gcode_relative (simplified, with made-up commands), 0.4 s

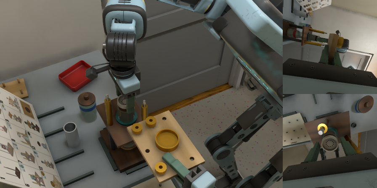R 539 -107 238, 0 0 -100, 0 -100 0, 62. L 546 160 308, 24 -97 0, 0 0 100, 10. Camera 793 544 1066, -28 -59 -75, -90 43 -1

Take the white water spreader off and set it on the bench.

T1 G91 G1 X-0.6 Y-0.1 Z-0.5 A0.0 B0.0 C0.0 S43.9
T2 G91 G1 X0.0 Y0.0 Z0.0 A0.0 B0.0 C0.0 S0.0
